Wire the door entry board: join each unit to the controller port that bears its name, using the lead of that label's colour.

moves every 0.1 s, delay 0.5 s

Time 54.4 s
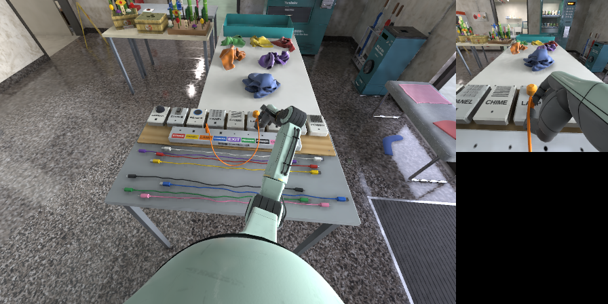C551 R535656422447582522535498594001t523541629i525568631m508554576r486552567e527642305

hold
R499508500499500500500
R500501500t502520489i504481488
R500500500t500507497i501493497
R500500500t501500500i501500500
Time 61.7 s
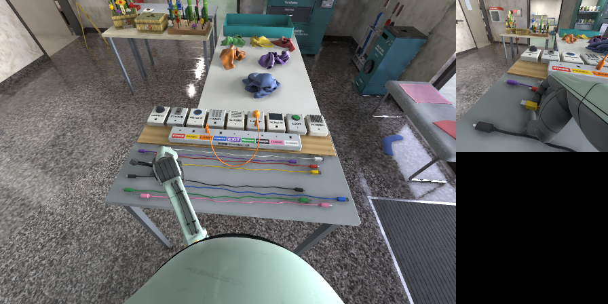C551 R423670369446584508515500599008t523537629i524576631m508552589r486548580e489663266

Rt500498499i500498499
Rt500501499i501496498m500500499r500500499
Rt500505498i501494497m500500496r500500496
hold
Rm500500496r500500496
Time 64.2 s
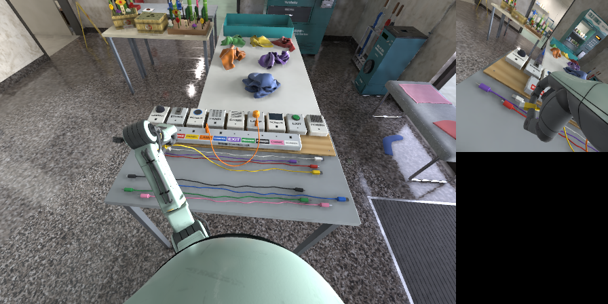C551 R438650380502600506514494599001t522541628i527568631m508554576r486551568e472650290

R512495519500501483500t503513494i502488493
R512497519500500483500t503515493i503487492
R512497519500500482500t502516492i503485491
R512497519500500482500
R512499519500500482500t502516492
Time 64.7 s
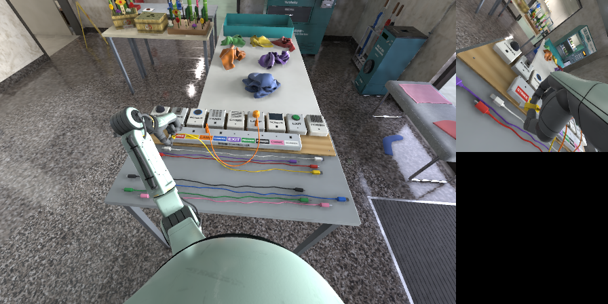C551 R446646390536593504513491599002t522540628i524568631m508554575r486552567e465642298

R513501519500500482500
R513503519500500483500
R512505519500500483500
R511508517500500484500
R509509514500500487500
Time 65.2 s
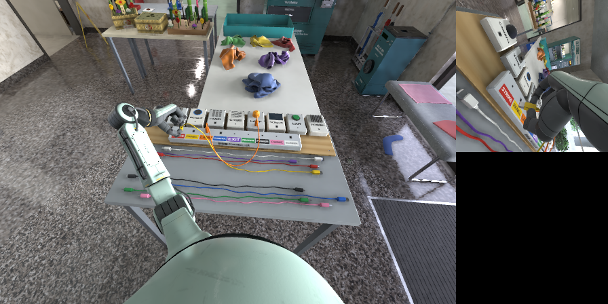C551 R455643401565576502510488599001t523541628i526568631m508554575r486552567e461636303

R506511508500500491500
R503511504501499496500t502514493i501486492
R502508502501499499500t502513494i500488493
R501503501t502508496i500492495
R500501500500500500500t502507497i502493496
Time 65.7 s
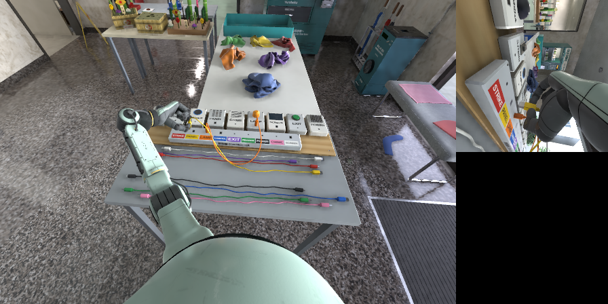C551 R462646410585552501507487599001t523541628i526568631m508554575r486552567e459631308

hold
Ri501493497
hold
hold
hold
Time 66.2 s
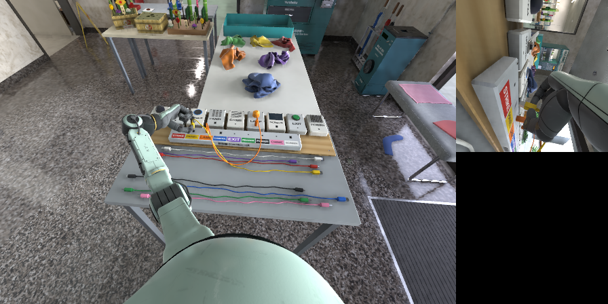C551 R463649411588548501506486599002t524540629i524568631m508554575r486552567e459631308

R500501500496499498500
R500501500492499495500
R500501500491499495500
R500502500492499496500
R500503500495499497500
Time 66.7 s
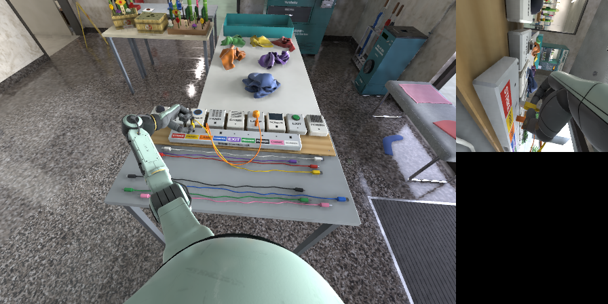C551 R463649411588548501506486599002t524540629i524568631m508554575r486552567e459631308

R500504500
R500505500
R500504500
R500503500
hold
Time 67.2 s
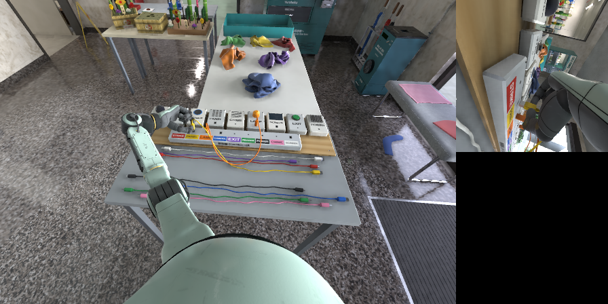C551 R463650411591541497504499600002t524540629i524568631m508554575r486552567e458627310

Rt501508496i502492496m500500501
Rt501510496i502491495
Rt501512495i502489494
Rt501513494i502488493
Rt502515493i503486492
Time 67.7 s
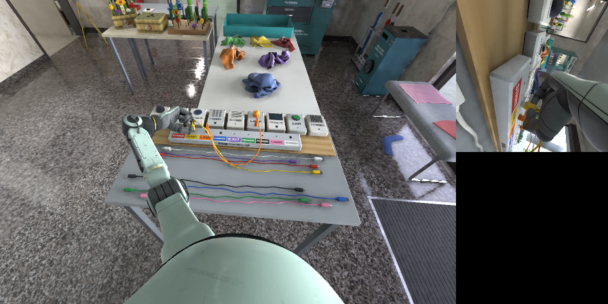C551 R463651411591541497503499600002t524540629i524568631m508554575r486552567e458627310

Rt502513494i503488493
Rt501514493i500486492
Rt501514493i498484490
Rt502515492
Rt502514493i503486492
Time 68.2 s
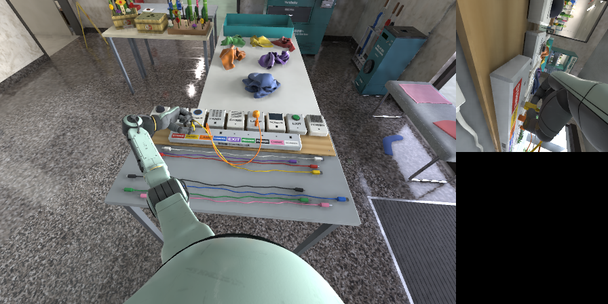C551 R463651411591541497503499600001t523541628i527568631m508554576r486552567e458627310

Rt502514493i501485491
Rt502515492i501484490
Rt502514493i502486492m500500499
Rt502510496i502490495
Rt501507497i501493496
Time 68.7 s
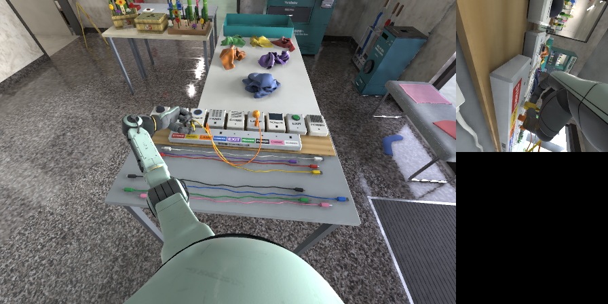C551 R463651411591541497503499600001t523541628i527569631m508554576r486552567e458627310

Rt501508496i501491495
R500503500t501511495i502489494m500500501r500499501
R501505500501500500500
R501506500t502514493i503486492
R501506500t503517491i503484490
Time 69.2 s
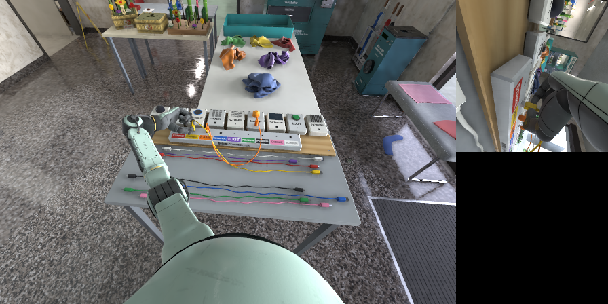C551 R463652411591541497503500600001t523541629i524568631m508554575r486552567e458628310

R501507500501500500500t504519490i504482489
R501511499501500500500t504521488i503479486
R501514498501500500500t505523487i503477484
R501513499501500500500t506524486i506476483
R500512499
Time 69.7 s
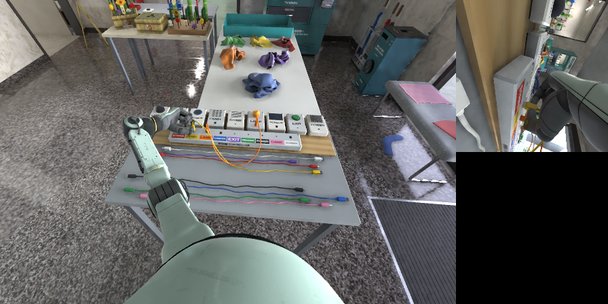C551 R463653412591541498503498600001t522541628i526569631m508554576r486551568e458628310

R501512499t504524487
hold
R501511500499500499500
R501511500
hold
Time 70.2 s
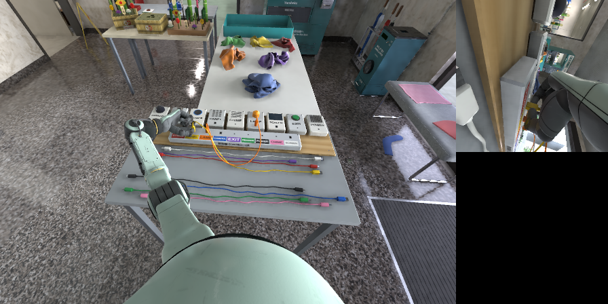C551 R463655412591542499504495600001t521542627i524569631m508554576r486551568e458629310

R501510500
R501506500
R501501500499500500500t505520490i505478486
R501499500500500500500t502509496i502490495
Rt499500500i500499500
Rt499499500i500501500
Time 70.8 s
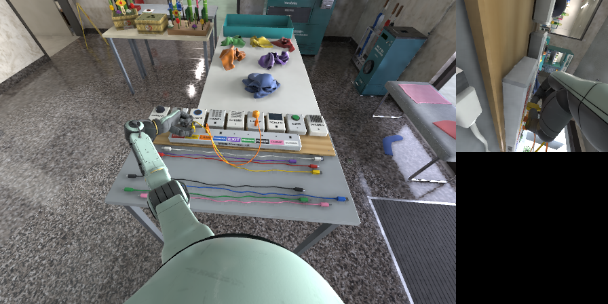C551 R463655412591541499504494600000t520542627i524569632m508554576r486551568e458629310

Ri500501500
Rt500499500i500501500
Rt500498500i500502500
Rt500494500i499506499m500499503r500499502
R500500500t502494501i499507499m500499507r500499506
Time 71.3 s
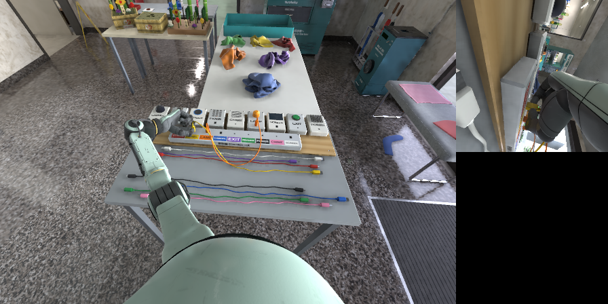C551 R463655411591542499504494600002t520541628i524570632m508554576r486551568e459629309

Rt502497501i499504499m500500507r501497508
Rt502500501i500500499m500500507r500498508
Rt501502500m500499506
Ri500499500m500499505r500500503
hold
Rr500500501
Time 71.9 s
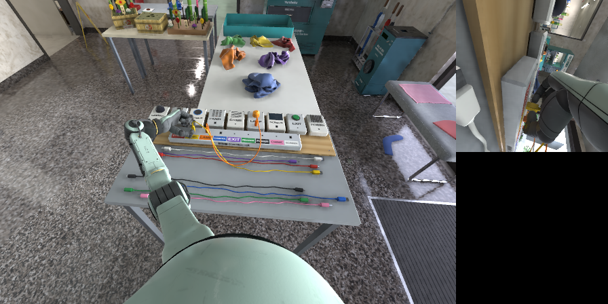C551 R463655411591541499504494600012t521535628i523578631m508553582r486549573e459629309

Rr500500501
R499499500500500502500
R497498500500500505500
R494496500500500511500
R492494500500500516500
R490489500500500516500
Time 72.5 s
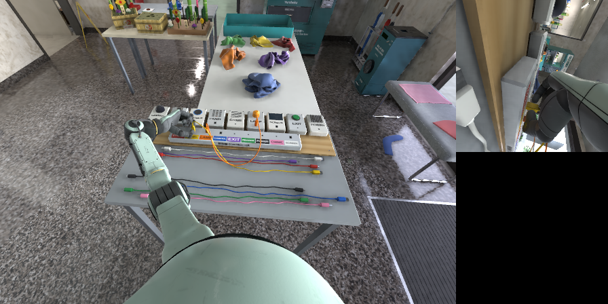C551 R463655411591541499504494600008t522537628i523577631m508552589r486548579e458629309

R487483500500500514500
R485470500501501509500
R486458500501501504500
R494452496501501502500
R506455492502501502500
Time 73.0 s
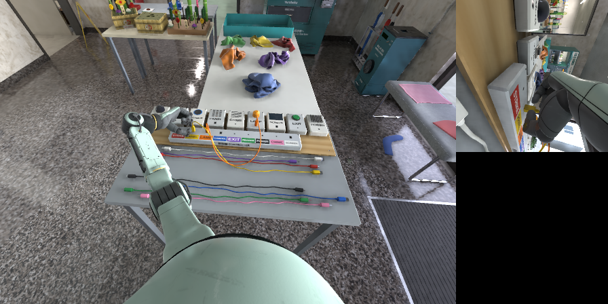C551 R459653411580560499505495600008t522537628i523577631m508552589r486548580e459630309

R523469487502501502500
R539484483501501502500
R547495481501501502500
R549500481501501501500
R550503480501501501500
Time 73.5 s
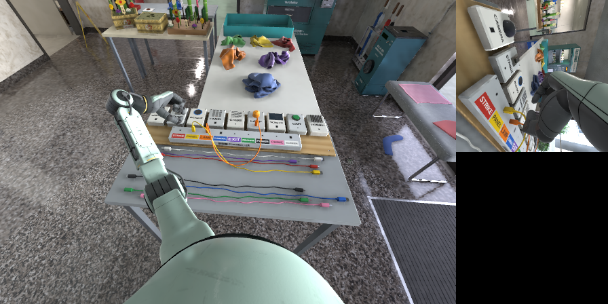C551 R455631409573568500506493600008t522537628i523576631m508552589r486548580e457625312

R550505481501502501500
R550507481501502501500
R550507481502501502500
R549506481502501502500
R548506482501501501500
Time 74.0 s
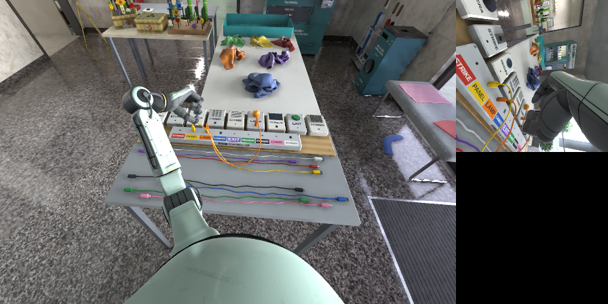C551 R479628399570571502507490599008t522537628i523577631m508552589r486548580e470638306

R548506482501501501500
R549506482501501502500
R549506481501501502500
R549506481502501502500
R548506481502501502500
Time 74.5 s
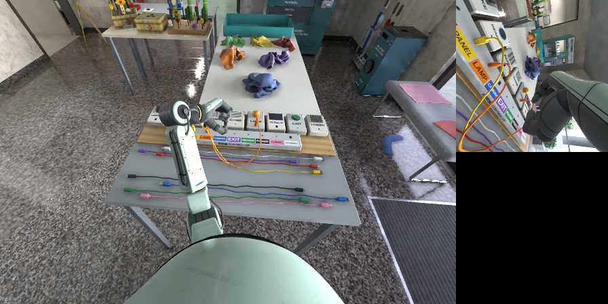C551 R506631389567574504509487599008t522537628i523577631m508552589r486548580e485650297

R548506481502501501500
R548506482502501501500
R549506481501501502500
R549507481502501502500
R548508482502501502500
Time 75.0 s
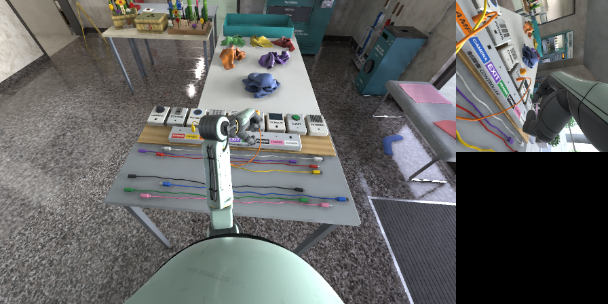C551 R533635378564577505511484598008t522537628i523577631m508552589r486548580e500657287

R548510482502500502500
R547512482
R546517483502501501500
R544522485502501502500
R537526488502500502500
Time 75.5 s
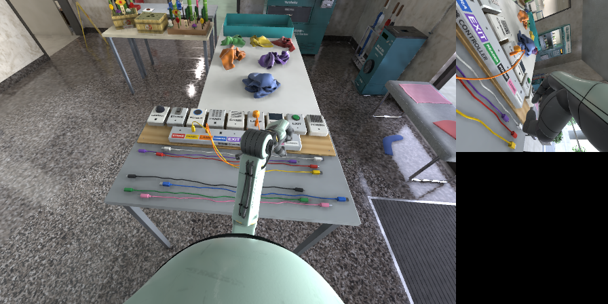C551 R560639368561579507513481597008t522537628i523576631m508552589r486548580e511660278

R529529491
R518526495501500500500
R509520498
R504511500
R501505500
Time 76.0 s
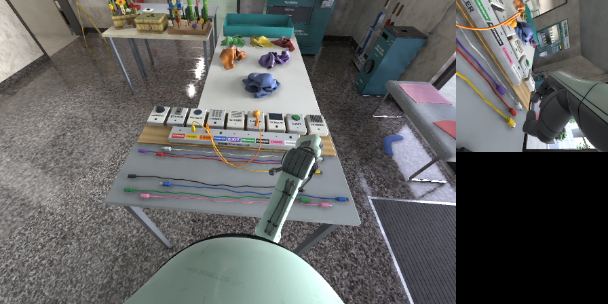C551 R585649359558581510514478597008t522537628i523576631m508552589r486548580e517663268

hold
R499501500
hold
hold
hold
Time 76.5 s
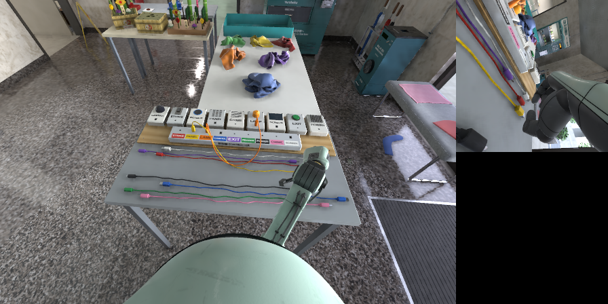C551 R590659358557581511514478596008t522537628i523576631m508552589r486548580e516664263

R503510501499501495500
R505520502499501490500
R503519501499500492500
R500513499
R500507496
R499503493
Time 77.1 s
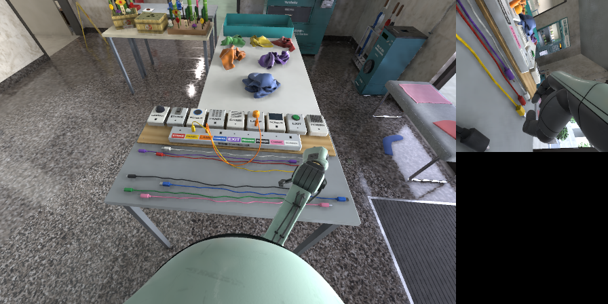C551 R591659358559580510514477596008t522537628i523576631m508552589r486548580e515664262

R499500491499500499500
R499500491498501497500
R499501493496501494500
R499502495494501492500
R499502496493501492500
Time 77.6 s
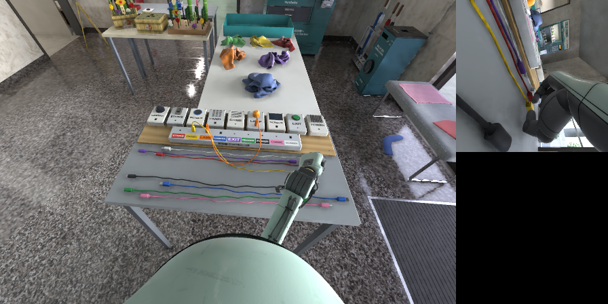C551 R592667357565575509512478597008t522537628i523577631m508552589r486548580e511665257

R499503496492501492500
R499503494492501490500
R499503493492501490500
R499502495495500494500
hold
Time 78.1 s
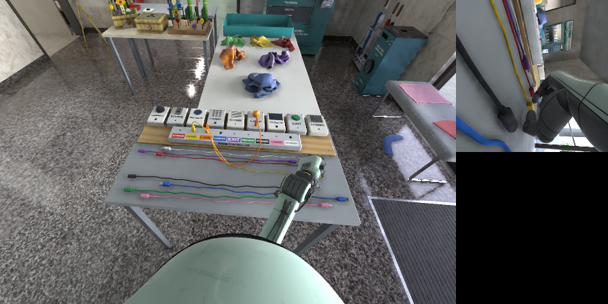C551 R592667353572569503512483598009t522537628i523577631m508552589r486548580e509666255

R500500500t500499501
Rt500500501i500498500
Rt501504501i501495500
Ri501495500
Ri501495500
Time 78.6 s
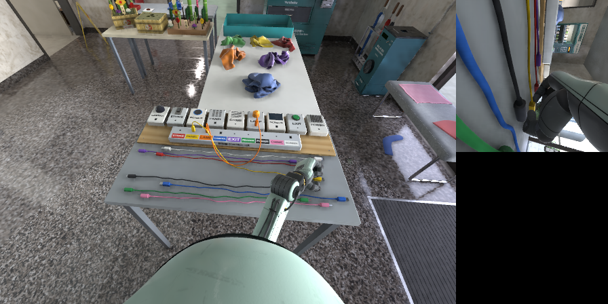C551 R592668350582558494511494599008t522537628i523577631m508552589r486548580e507666253

Rt500502500i500495500
Rt500498499i500499499
Rt500501498i500497498m500500499r500500499
Rt501504497i501495497m500500496r500500496
Rt501503499i500498499
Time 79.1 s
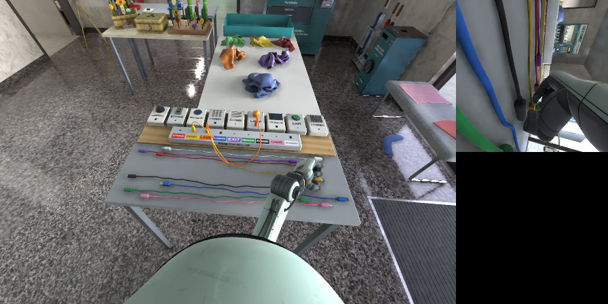C551 R592667350581558494511494599003t522540629i524572631m508552589r486548580e507666253

Rt501504499i501497499m500500496r500500496
Rm500500496r500500497
Rm500500496r500500497
Rm500500496r500501497
R499499500i500495498m500500496r500501497
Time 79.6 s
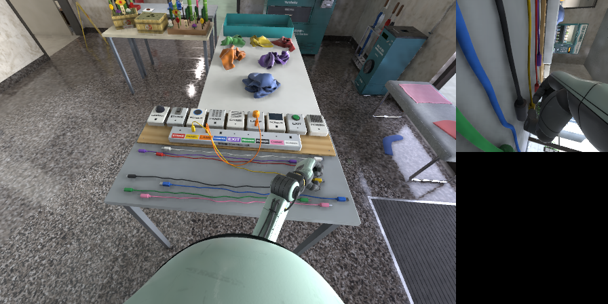C551 R592668350581558494511494599001t522540628i524569630m508552586r486548577e507666253

R495493501500500501500t501506498i501493497r500501497
R488485502500500503500t501507498m500501497r500501497
R475476502501500507500
R462471503501500512500t501508497i501492497m500501498r500501498
R455473504501500515500t501510496i501491495r500502499
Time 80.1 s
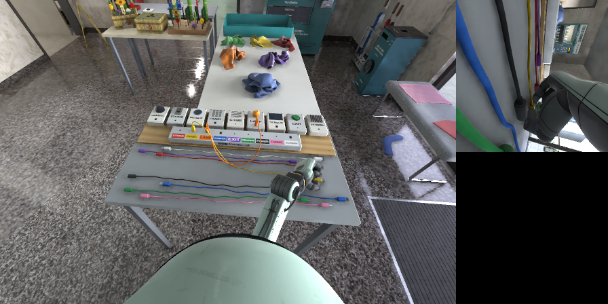C551 R592668350581558494511494599001t522541628i525569630m508552580r486549572e507666253

R453477504501500515500t501511495i502489494
R452480504501500515500t502513494i503488493
R451482504502501515500t502514493i503486492
R451484504502501515500t502516492i502485491
R451485504501500516500
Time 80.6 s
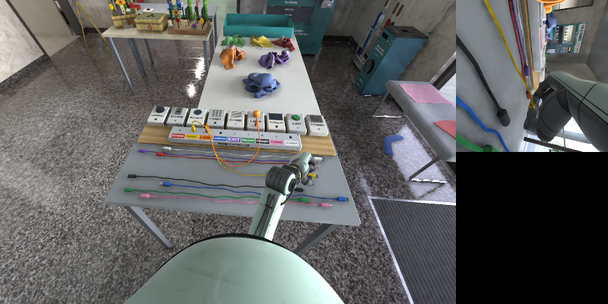C551 R578657351573568496511494599001t522541628i525569631m508554576r486551568e508665259

R450485504504499515500
R450486503507498513500
R450486503509498513500
R450486504510498513500
R451487507509498514500
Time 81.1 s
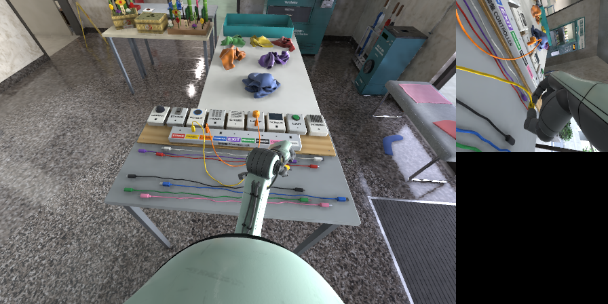C551 R550647353552585499513493599001t522541628i526569631m508554576r486552568e508663270

R452488512508497515500
R455488519506497516500
R458489525504497517500
R463491533501498518500
R469493540499498518500
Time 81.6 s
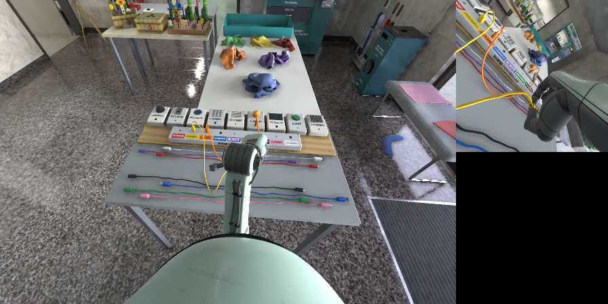C551 R521640356530594514512481597001t522541628i526569631m508554576r486552568e502662272

R476494547496498517500
R483496551493499517500
R489498553492499516500t504515493
R494500553493499514500
R497502553496499514500
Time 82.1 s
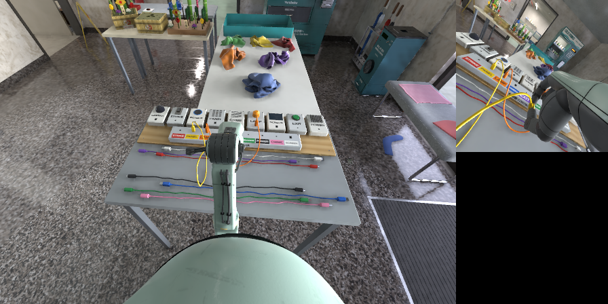C551 R497634370499598522514479597001t522541628i526569631m508554576r486552568e500657285

R498506553500500515500
R498512552503501515500
R499519549504501515500
R499527540503501514500
R501531529503501512500
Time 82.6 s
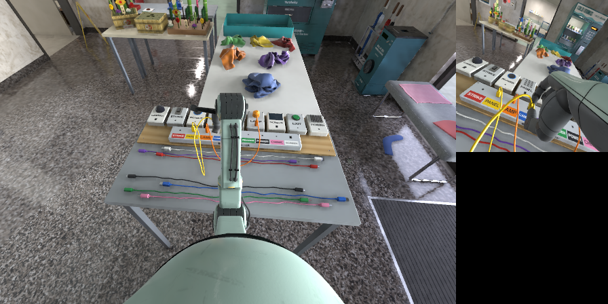C551 R488633398471595507515497599001t522541628i526569631m508554576r486552568e504644307

R501528517502501508500
R501521507
R501513502
R501506500t503514493i502486491r500500499
R501502500501501500500t503510496i501490494m500501499
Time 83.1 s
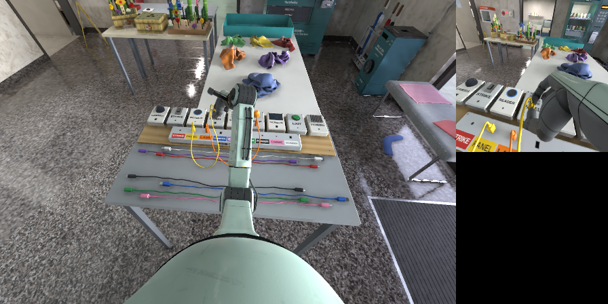C551 R485642423447584508515500599001t522541628i526569631m508554576r486552568e508639312

Rt501506498i498493496
Ri496493496
hold
Rm500500501
hold
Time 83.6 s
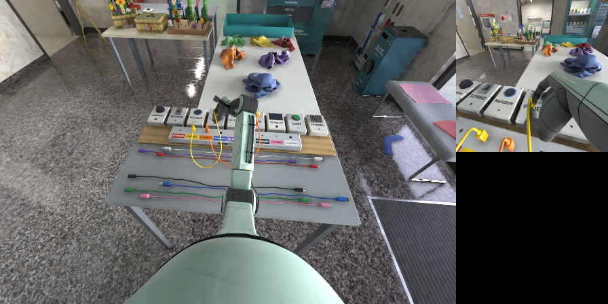C551 R485650426443581510516499599000t523541628i530568631m508554576r486552567e509640311

hold
R500502499500497499500
R500505499500495499500
R500506499500497499500
R500505499
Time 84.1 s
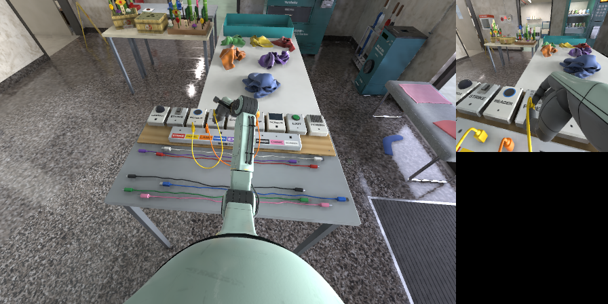C551 R485650426443581511516498599002t523541629i524569631m508555575r486552567e509641311

R499504500
R500504500
hold
hold
Rt501509496
